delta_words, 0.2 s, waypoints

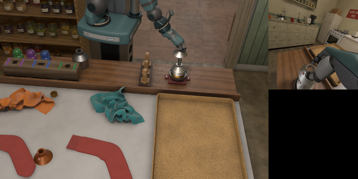R 248 953 1278, 35 91 23, 54 0 -84, 17, tips 16 23 124, 16 66 125, 7 45 63. Base. Camera 1163, 0 70 72, 100 0 0

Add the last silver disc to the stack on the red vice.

R right 1 down 8 tipaway 0 close 15t501509498i501493498m500500500 B500500500
